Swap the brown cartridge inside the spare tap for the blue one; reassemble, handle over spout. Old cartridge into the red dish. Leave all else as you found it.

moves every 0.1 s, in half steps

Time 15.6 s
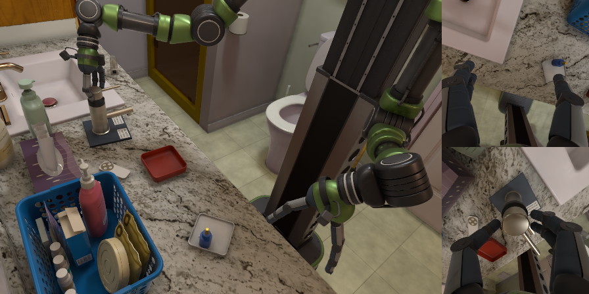C542 R416649470501600505502495600048t500467645i512532646m488532646e502594496 L560639339473594479422491562126t500575645i512426647m488426647e626613414

Rt500504500i500495500m500495500
Rt500504500i500495500m500495500
Rt500504500i500495500m500495500
Rt500504500i500495500m500495500
Rt500499500i500499500m500495500
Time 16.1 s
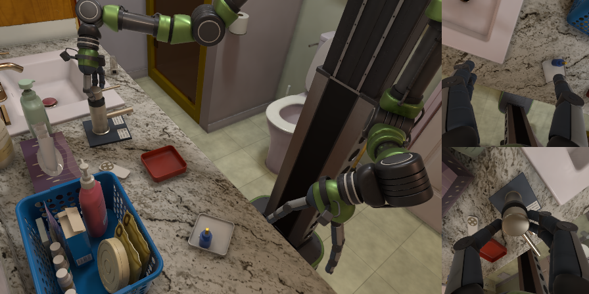C542 R416649470500600505502495600039t500470645i512527647m488526647e502594496 L560639339473594479422491562126t500575645i512426647m488426647e626613414

Rt500501500m500499500
R502490501t500513496i500490497m500491497
R502484501t500526491i500480494m500482494
R502476501m500482494
R502470501t500527489i500479493m500480493
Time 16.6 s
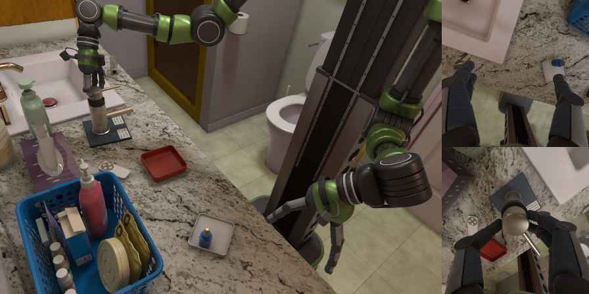C542 R416647470501600505502495600035t500473645i512525646m488524646e502594496 L559639339473594479422491562126t500575645i512426647m488426647e626613414

R502470501t500530487i500476492m500478492
Rt500532486i500473490m500475491
Rt500531486m500475490
hold
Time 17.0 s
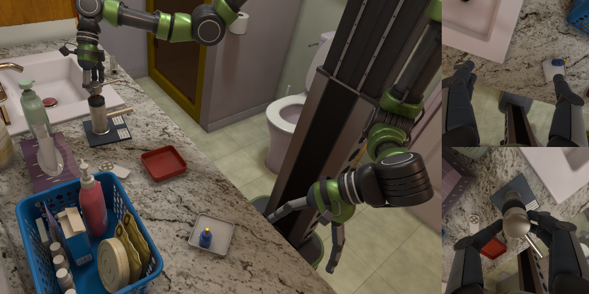C542 R416645470500600505503495600033t500475644i512526647m488524646e502594496 L560639339473594479422491562126t500575645i512426647m488426647e626613414

Rt500530487
hold
hold
hold
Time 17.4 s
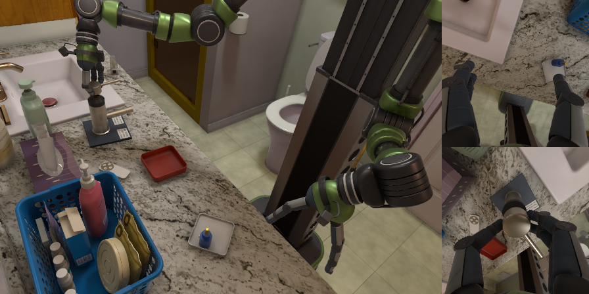C542 R416645470500600505502495600033t500475644i512526647m488524646e502594496 L559639339473594479422491562126t500575645i512426647m488426647e626613414

hold
hold
R503496499
hold
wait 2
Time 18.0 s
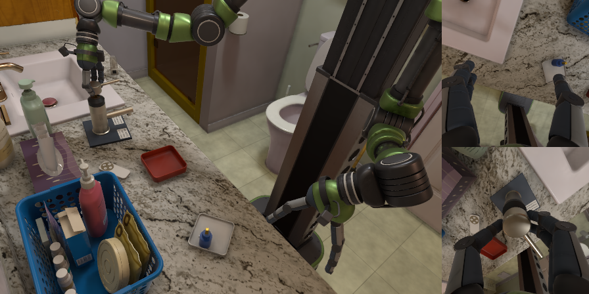C542 R416645470500600505502495600033t500475644i512526647m488524646e502594496 L560639339473594479422491562126t500575645i512426647m488426647e626613414

R506484500
R515472501
R541468498
R572476496
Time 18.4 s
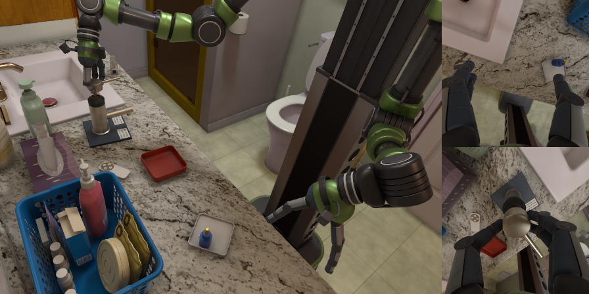C542 R418642470500600505503495600033t500475644i512526647m488524646e504595496 L560639339473594479422491562126t500575645i512426647m488426647e626613414

R596506495
R606536494
R606566494
R599584496i500472489
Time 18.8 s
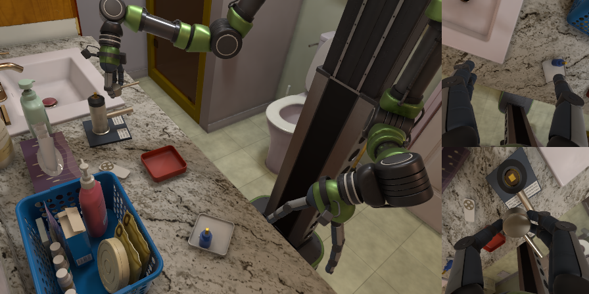C542 R434646469500600505503495600033t500475644i512526647m488524646e519604497 L560639339473594479422491562126t500575645i512426647m488426647e626613414

R593592496
R591596497
R587600496
R580604497
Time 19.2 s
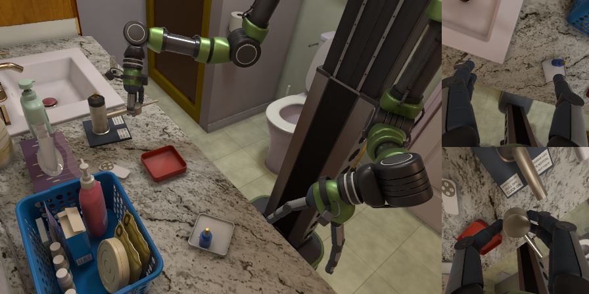C542 R450663468500600505503495600033t500475644i512526646m488524646e535610499 L560639339473594479422491562126t500575645i512426647m488426647e626613414

R563608497
R544608497
R524596498
R513578500
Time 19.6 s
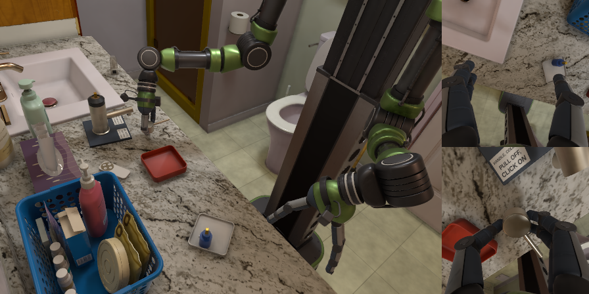C542 R458681467501600505502495600033t500475644i512526646m488524646e542612499 L560639339473594479422491562126t500575645i512426647m488426647e626613414

R504554501
R501534503
R501518503
R504506501
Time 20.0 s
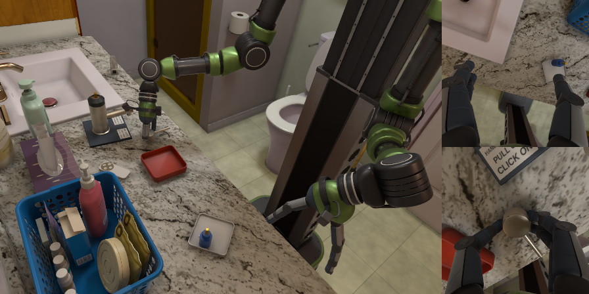C542 R458688468500600505502495600033t500475644i512526646m488524646e541611499 L560639339473594479422491562126t500575645i512426647m488426647e626613414

Rt500529488
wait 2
Rt500522492i500478492m500480493
R502500501t500508498i500492498m500493498
Rt500499500i500501500m500501500
R502496501t500498500i500502500m500502500
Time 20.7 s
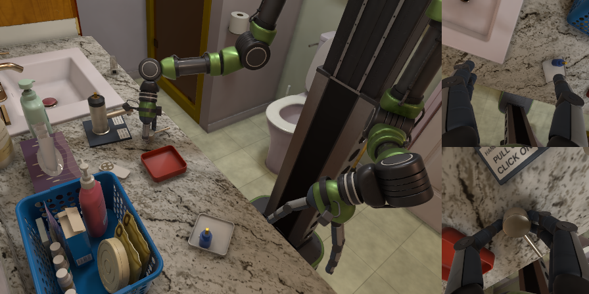C542 R458688468500600505503495600036t500473644i512527647m488526646e541612499 L560639339473594479422491562126t500575645i512426647m488426647e626613414

R502484501t500497500i500503500m500503500
R502468501t500496500i500504500m500504500
R501440503t500486501i500513500m500515500
R497418503t500482501i500516500m500518500
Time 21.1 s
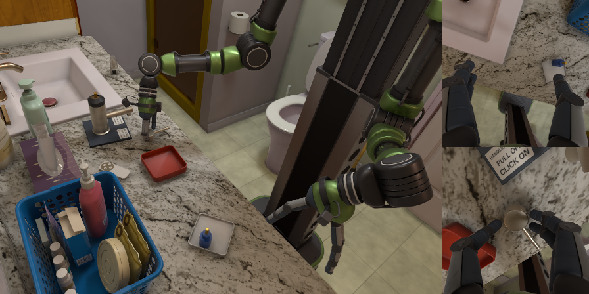C542 R458682468500600505502495600052t500465644i512535647m488534647e542612499 L560639339473594479422491562126t500575645i512426647m488426647e626613414

R482400504t500486501i500513500m500514500
R463390503i500507500
R439392503
R423400506498500499500
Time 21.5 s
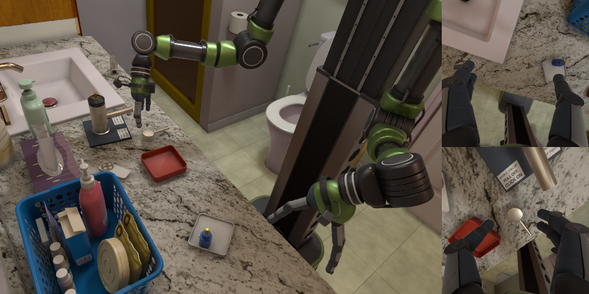C542 R451665468500600505502495600072t500455645i512544647m488544646e538611499 L560639339473594479422491562126t500575645i512426647m488426647e626613414

R411408506
R406414506
R402420507
R397428507
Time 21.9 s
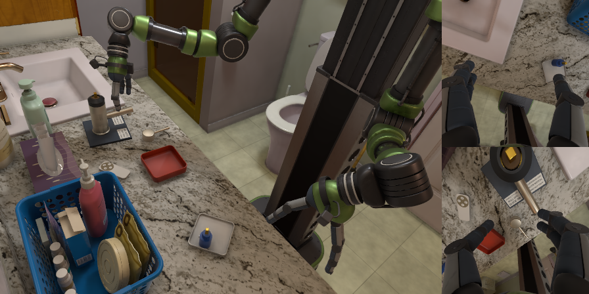C542 R435650469500600504502496600073t500455645i512544647m488544646e522606497 L560639339473594479422491562126t500575645i512426647m488426647e626613414

R397444507497500501500
R404460507
R423476506
R445488505
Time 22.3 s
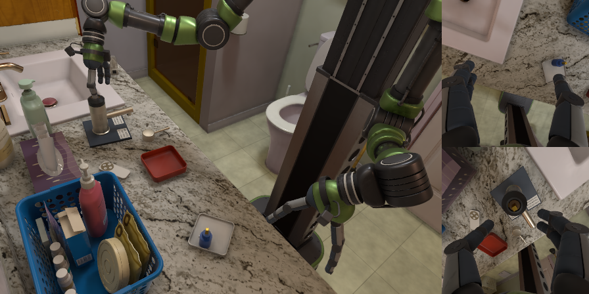C542 R419644470500600503502497600073t500455645i512544647m488544646e506597496 L560639339473594479422491562126t500575645i512426647m488426647e626613414

R470494502
hold
hold
hold
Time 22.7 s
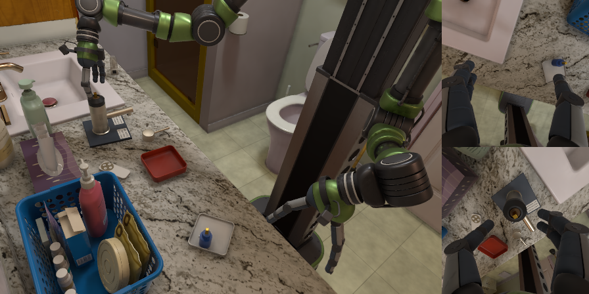C542 R416644470500600503502497600073t500455645i512544647m488544646e502594496 L560639339473594479422491562126t500575645i512426647m488426647e626613414

hold
hold
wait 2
R504510501t500505500i500496499m500496500
R504524501m500495500
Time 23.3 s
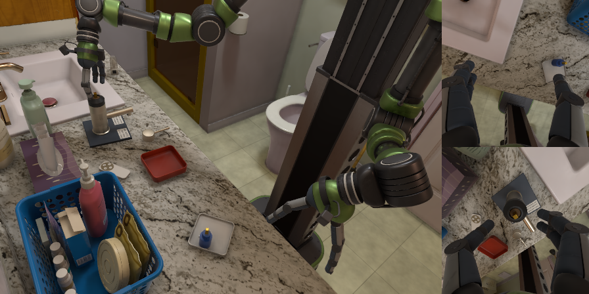C542 R416645470500600503502497600069t500456645i512543646m488543646e502594496 L560639339473594479422491562126t500575645i512426647m488426647e626613414

R504544501t500505500i500495500m500495500
R502554501t500505500i500495500m500495500
R502554501t500505500i500495500m500495500
R502544501t500505500i500495500m500495500
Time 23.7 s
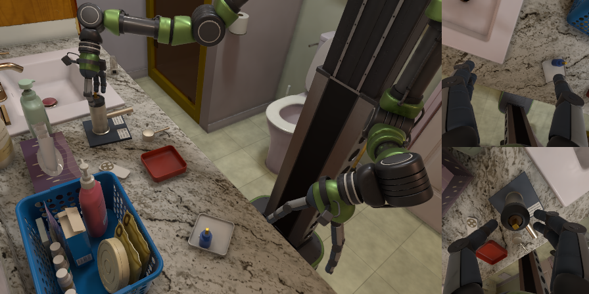C542 R416654470500600503502497600058t500462645i512537646m488537646e503594496 L560639339473594479422491562126t500575645i512426647m488426647e626613414

R502526501t500505500i500495500m500495500
Rt500505500i500495500m500495500
Rt500505500i500495500m500495500
Rt500500501i500495500m500495500
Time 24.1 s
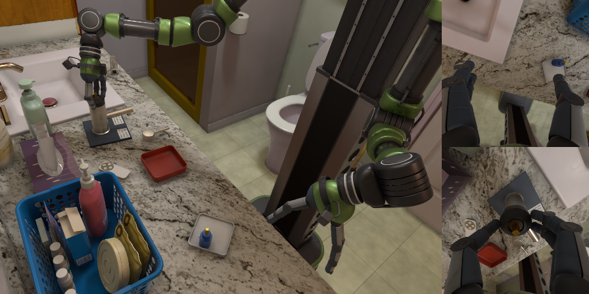C542 R416656470500600503502497600049t500467645i512532646m488532647e502594496 L560639339473594479422491562126t500575645i512426647m488426647e626613414

Rt500499500i500495500m500495500
Ri500501500m500499500
R504490499t500514496i500491498m500492498
R503482499t500528491i500482495m500482495
R503476499t500537485i500473491m500474491
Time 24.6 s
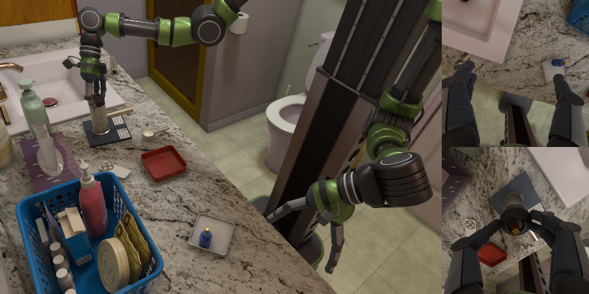C542 R416655470500600503502497600044t500469644i512531646m488529646e503594496 L559639339473594479422491562126t500575645i512426647m488426647e626613414

R502472501t500534486
R504482501t500533487i500471491m500473491
hold
R502496501
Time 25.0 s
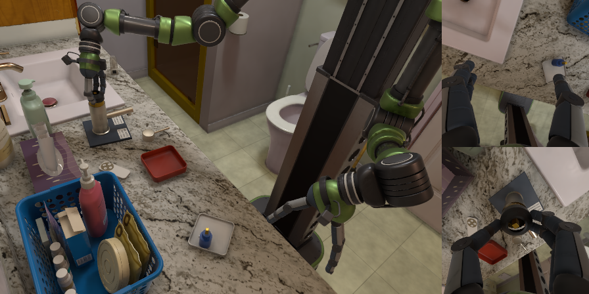C542 R416652470500600503502497600043t500470644i512531646m488529646e503594496 L560639339473594479422491562126t500575645i512426647m488426647e626613414

hold
hold
hold
R504482499
R504466501
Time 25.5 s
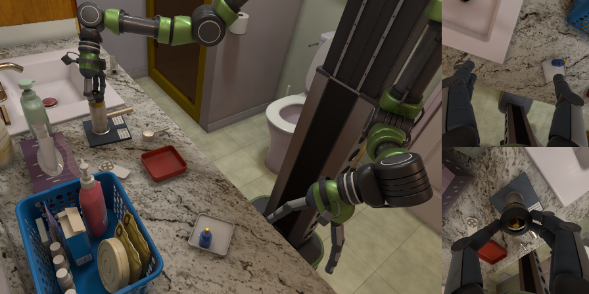C542 R416652470500600503502497600043t500470644i512531646m488529646e503594496 L560639339473594479422491562126t500575645i512426647m488426647e626613414

R505446504
R509436512
R525446541
R545468574
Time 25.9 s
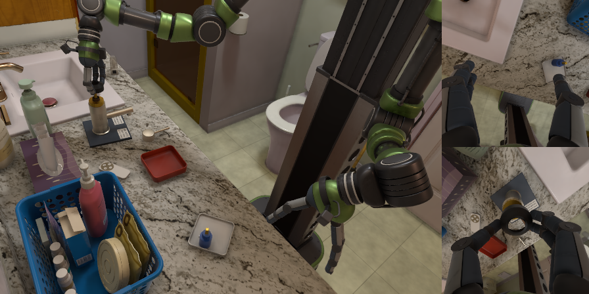C542 R417642472500600503502497600043t500470644i512531646m488529646e504595497 L560639339473594479422491562126t500575645i512426647m488426647e626613414

R560504599
R563532606
R562556604
R560570599
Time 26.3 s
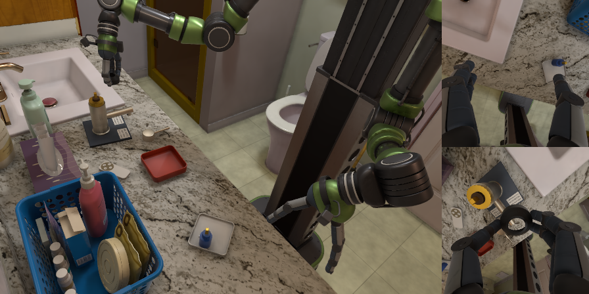C542 R427646489500600502503498600043t500470644i512531646m488529646e513601504 L560639339473594479422491562126t500575645i512426647m488426647e626613414

R557580593
R552586589
R548596579
R540608566
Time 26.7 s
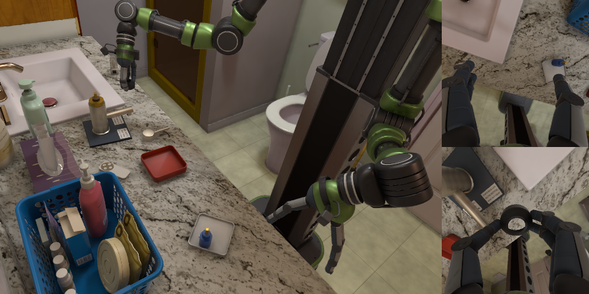C542 R436661504500600502502498600043t500470644i512531646m488529646e522605509 L560639339473594479422491562126t500575645i512426647m488426647e626613414

R530616547
R521618531
R511602517
R506582507
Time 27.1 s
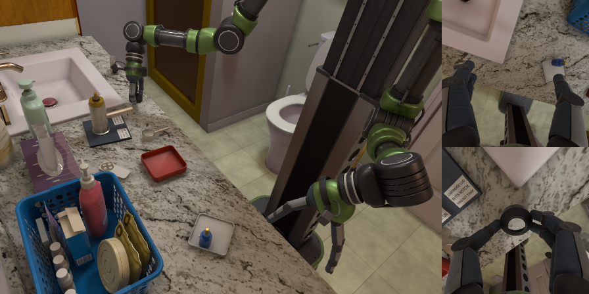C542 R439680511500600502502498600043t500470644i512531646m488529646e522605511 L560639339473594479422491562126t500575645i512426647m488426647e626613414

R504556501
R503538499
R503518499
hold
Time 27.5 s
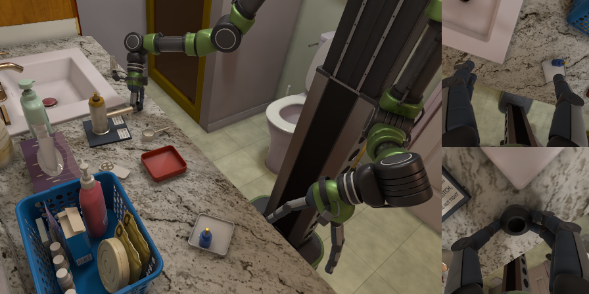C542 R439689511500600503502497600043t500470644i512531646m488529646e520604511 L560639339473594479422491562126t500575645i512426647m488426647e626613414

Rt500532488i500471490
R502502501
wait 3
R503500499t500517496i500485497m500486497
Rt500500499i500499500m500499500
R503498499t500499500i500501500m500501500
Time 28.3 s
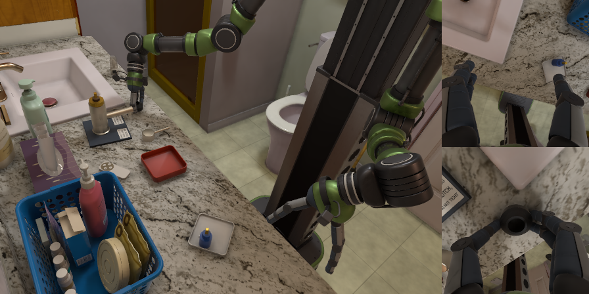C542 R439689511500600503502497600046t500468644i512532646m488530646e520604511 L560639339473594479422491562126t500575645i512426647m488426647e626613414

R503494499t500498500i500503500m500503500
R503482499t500497500i500503500m500503500
R503468499500502500500t500494501i500506500m500507500
R501444498500510500500t500493501m500507500
